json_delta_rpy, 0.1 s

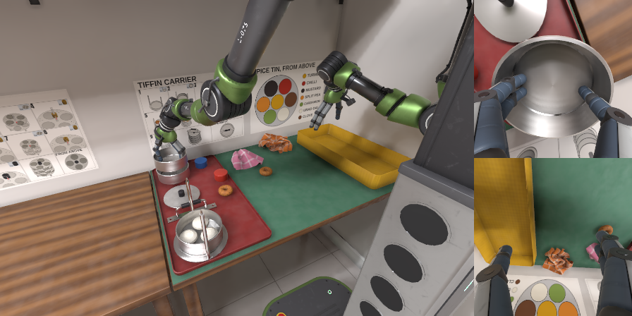R 417 -202 234, 18 0 -98, -17 99 -3, 126, tips 0 -75 146, 12 74 147, -12 74 147. L 652 415 97, 0 0 -100, 57 82 0, 81, tips 0 49 146, 12 -49 147, -12 -49 147. Base. Camera -228 466 570, 80 -33 -50, -40 -92 -4

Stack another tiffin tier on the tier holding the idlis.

{"left": {"position": {"x": -0.1, "y": -0.1, "z": 0.4}, "grip": 1.00, "index": {"index_x": 0.0, "index_y": -1.0, "index_z": -0.5}, "middle": {"middle_x": 0.0, "middle_y": -1.0, "middle_z": -0.5}}}
